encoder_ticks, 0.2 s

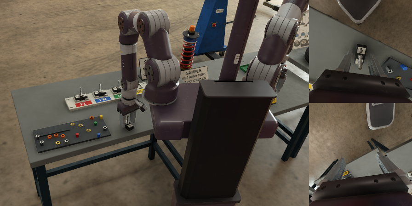R joints 40 21 14 131 0 14 -40, 270 -366 229, 0 0 -100, 0 100 0, 94. L joints 25 33 64 93 1 -10 9, 267 284 32, -1 0 -100, -58 82 1, 49. Torso joints 885. Base. Camera -859 378 1013, 78 -15 -60, -12 -99 9
2507,2286,2207,3544,2047,2204,1590,94,2327,2423,2777,3104,2065,1939,2154,49,885,0,0,2048

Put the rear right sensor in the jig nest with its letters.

2507,2286,2207,3544,2046,2204,1591,94,2327,2440,2779,3089,2063,1932,2156,49,885,0,0,2048
